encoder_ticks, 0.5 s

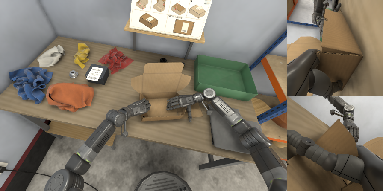R joints 61 30 -52 63 120 -68 -96, 574 -89 -9, 17 51 -85, -19 86 47, 62, tips 121 23 48, 22 106 124, 4 95 125, -13 87 121, -29 103 103. L joints 59 48 -59 97 91 -32 -76, 589 125 32, 67 -21 -71, 6 97 -23, 30, tips 15 -34 124, 21 -81 126, 4 -77 126, -13 -74 122, -28 -70 109. Torso joints 196. Base. Camera 211 215 734, 54 -14 -83, -16 -99 6
2745,2395,1455,2770,3416,1273,955,62,121,23,48,22,106,124,4,95,125,-13,87,121,-29,103,103,2720,2595,1378,3153,3086,1684,1178,30,15,-34,124,21,-81,126,4,-77,126,-13,-74,122,-28,-70,109,196,0,0,2048

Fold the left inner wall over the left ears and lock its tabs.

2738,2384,1455,2746,3423,1263,945,61,121,23,48,22,108,123,4,93,125,-13,87,121,-28,104,103,2717,2596,1377,3154,3079,1692,1165,7,18,-62,111,21,-64,122,4,-63,122,-12,-70,121,-28,-74,110,195,0,0,2048
